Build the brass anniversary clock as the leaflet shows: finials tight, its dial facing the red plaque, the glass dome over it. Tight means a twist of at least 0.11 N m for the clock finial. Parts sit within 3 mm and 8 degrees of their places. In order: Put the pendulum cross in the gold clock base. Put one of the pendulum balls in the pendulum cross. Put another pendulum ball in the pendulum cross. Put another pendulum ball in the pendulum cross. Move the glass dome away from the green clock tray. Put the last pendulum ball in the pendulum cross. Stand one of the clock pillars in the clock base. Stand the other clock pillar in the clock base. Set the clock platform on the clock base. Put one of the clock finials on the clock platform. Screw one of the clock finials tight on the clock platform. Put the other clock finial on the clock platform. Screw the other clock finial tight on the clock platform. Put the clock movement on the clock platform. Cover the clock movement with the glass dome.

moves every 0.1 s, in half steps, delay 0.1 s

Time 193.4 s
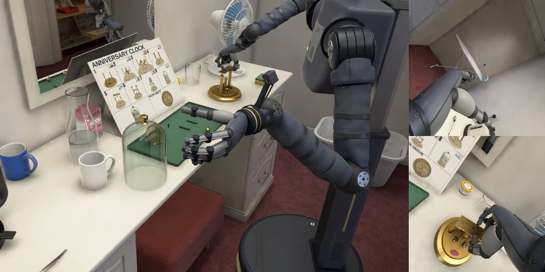C531 R532660673500600502414499551016t517525607i518567609m506545563r490543556l478542551e620574686 L494594418401488489490490599096t515512623i521394624m504394625r487393622l472396602e601647455

R500508500
R500508500
R500508500
R502508498
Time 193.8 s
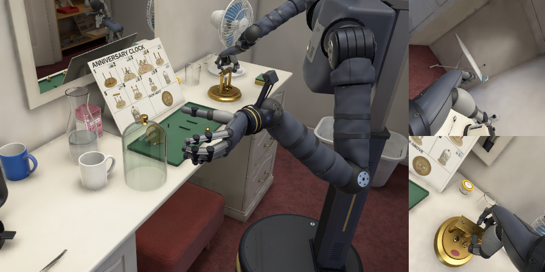C531 R532662673500600502414499551016t517525607i518567609m506545563r490543556l478542551e619574686 L494594418401488489490490599096t515512623i521394624m504394625r487393622l472396602e601647455

R502508498
hold
R500502500
hold
Rt501511496
Rt501508497i501490496
